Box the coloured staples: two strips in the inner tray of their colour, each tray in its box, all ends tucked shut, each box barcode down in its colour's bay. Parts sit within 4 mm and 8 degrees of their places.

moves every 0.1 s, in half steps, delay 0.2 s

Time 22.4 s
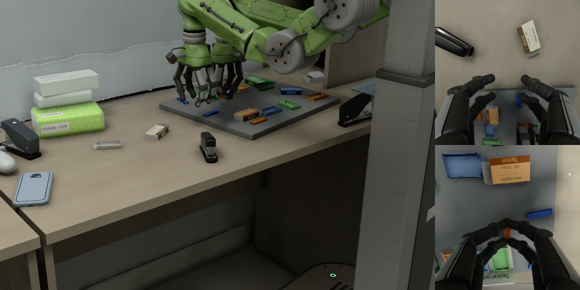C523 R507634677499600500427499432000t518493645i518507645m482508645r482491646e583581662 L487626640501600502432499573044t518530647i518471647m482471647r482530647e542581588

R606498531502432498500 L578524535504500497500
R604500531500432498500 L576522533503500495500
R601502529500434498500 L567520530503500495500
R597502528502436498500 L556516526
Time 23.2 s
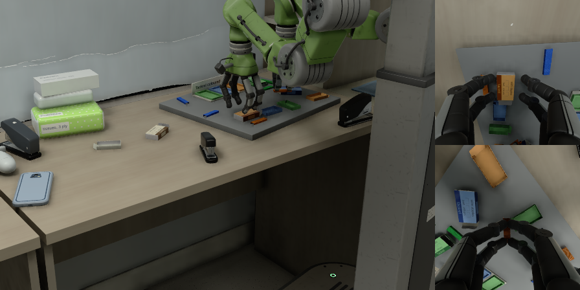C523 R549633690499600499514500401000t518493645i518507645m482508645r482491646e617579654 L517635653504600504432500573044t518530647i518471647m482471647r482530647e547586583

R570506520502454498500e527512466 Le500504500
R561504515502462498500e518516469 Le500500500
R542502512502474498500 L500498500502500500500
R525504506500482498500
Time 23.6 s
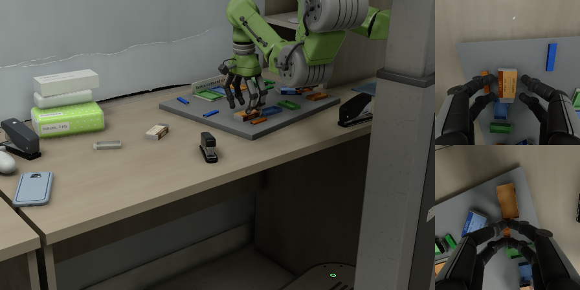C523 R566635695499600500549500413000t518493645i518507645m482508645r482491646e625578646 L518636654505600505432500573044t518530647i518471647m482471647r482530647e547587582

R513502504
hold
R502500500502500500500
hold
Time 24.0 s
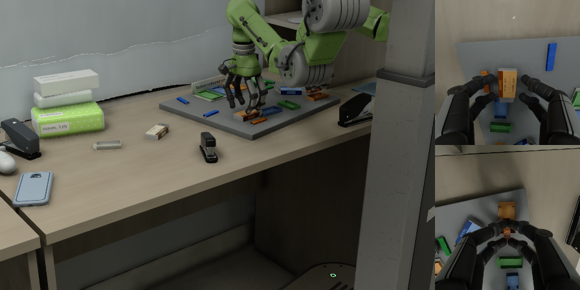C523 R572635697500600500561500420000t518493645i518507645m482508645r482491646e627579643 L518636654505600505432499573044t518530647i518471647m482471647r482530647e547587582

hold
hold
hold
hold
hold
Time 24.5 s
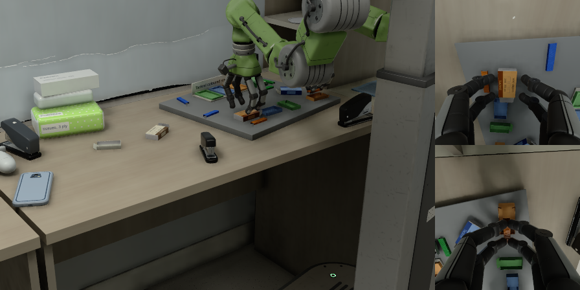C523 R572635697500600500561500420000t518493645i518507645m482508645r482491646e627579643 L518636654505600505432499573044t518530647i518471647m482471647r482530647e547587582

R498500498 L500500498
hold
L500500498
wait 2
R503502504498498500500 L500504498
R505506509 L500508498
R506510513 L500514498498500498500
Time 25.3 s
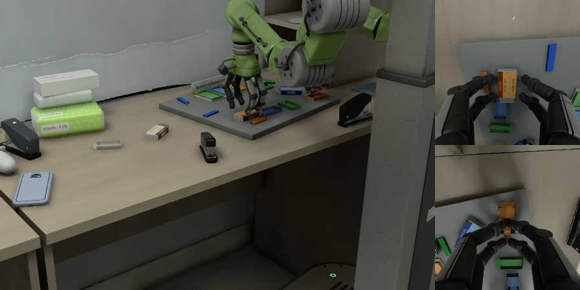C523 R572635697500600500561500420000t518493645i518507645m482508645r482491646e627579643 L518636654505600505432499573044t518530647i518471647m482471647r482530647e548587582

R506516515500498502500 L500518498
R505514509 L500520498
R503510504 L500518500
L502514498
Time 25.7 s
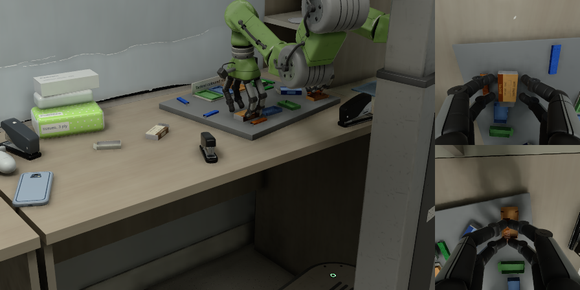C523 R573638699500600499562500421000t518493645i518507645m482508645r482491646e625580643 L518639654506600504432501573044t518530647i518471647m482471647r482530647e547588582

L502508498
hold
hold
Rt500503498i500493496m500492496r500509495 Lt500494500i500505500m500505500r500495500
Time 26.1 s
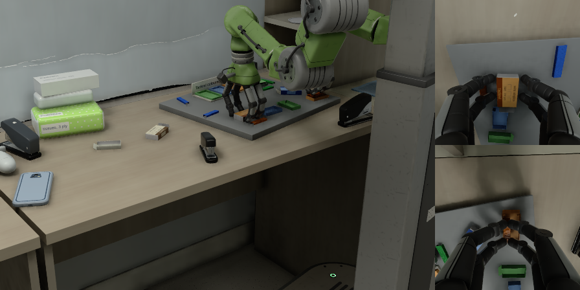C523 R573639700499600499562500422000t518493645i518507645m482508645r482491646e625580643 L518641654505600504432500573044t518530647i518471647m482471647r482530647e548589582

Rt500498500i500499499m500499499r500502498
Rt500492501i500507501m500507501r500495500 Lt500494500i500505500m500505500r500495500
Rt500490502i500510502m500510502r500492501 Lt500498500i500501500m500501500r500499500
Rt500493502 Lt500495498i500505498m500506498r500494498
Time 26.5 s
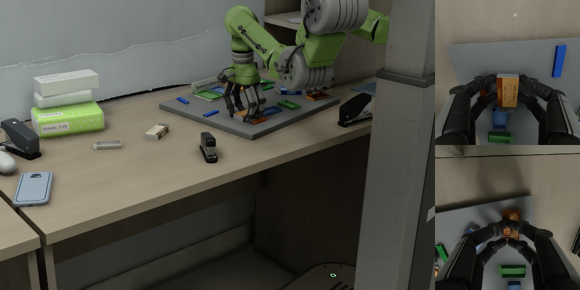C523 R573639700499600500562500422000t518492645i518507644m482508645r482491645e625580643 L518641654505600504432500573036t518526647i518474647m482474647r482526647e548589582

Lt500492497i500511497m500511497r500489497
Lt500490497i500513496m500514496r500486496
hold
hold
R500498498
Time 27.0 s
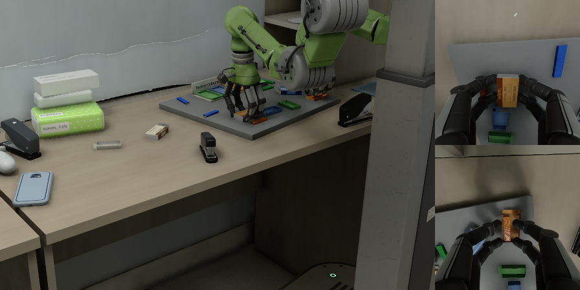C523 R573639700499600500562500422018t518483647i518517646m482517647r482483647e625580643 L518642654505600504432500573032t518524646i518476646m482476646r482524646e548589582

R491492497
R477484493
R463476479500498500500
R451470459
R444470440500496500500 L500496500
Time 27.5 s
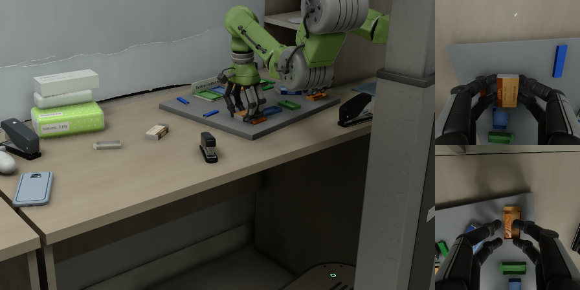C523 R571638699499600500562500422018t518483647i518517646m482517647r482483647e625580645 L518642654505600504432500573032t518524646i518476646m482476646r482524646e548589582

R441472428500496500500 L500490500
R437478420500496500500 L496482499
R437488418498496500500 L487472494
R437494418498496500500 L468466489500498502500
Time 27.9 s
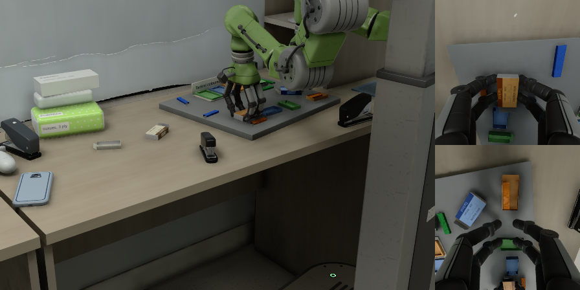C523 R559632688500600500564500423018t518483647i518517646m482517647r482483647e625579649 L518641654505600504432501573032t518524646i518476646m482476646r482524646e548588582

R437500416498496500500 L447464486498496502500
R439504420498496500500 L430466480496496503500
R442510426498496502500 L418466476496496503500
R447514431498496502500 L413466475496496503500
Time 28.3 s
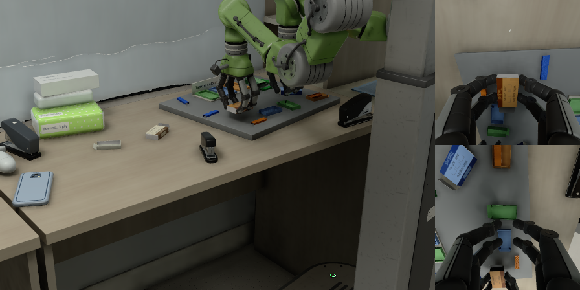C523 R546630671501600501566500425018t518483647i518517646m482517647r482483647e620581655 L511634652504600504431500572032t518524646i518476646m482476646r482524646e547586584

R452520434 L418468476497496505500
R457520442498498500500 L422470477497496505500
R462520449498498500500 L426472479499496504500
R470516460 L432474480499496504500
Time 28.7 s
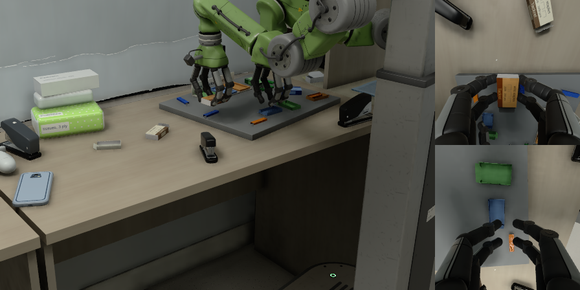C523 R535633656500600501568500427018t518483647i518517646m482517647r482483647e610584656 L493628646503600502429501570032t518524646i518476646m482476646r482524646e542582589

R482510474498498502500 L442478480496496503500
R492504487 L457480486
R497500494 L472486490498498502500
R500500498 L485492496
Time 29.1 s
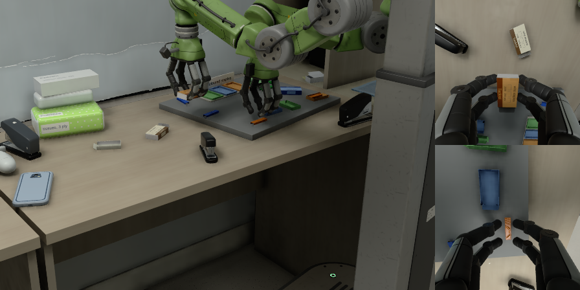C523 R528636647501600500569500428018t518483647i518517646m482517647r482483647e603585655 L479623642502600501427500568032t518524646i518476646m482476646r482524646e535578593

L496496499
L500498500500500502500
R502498500
hold
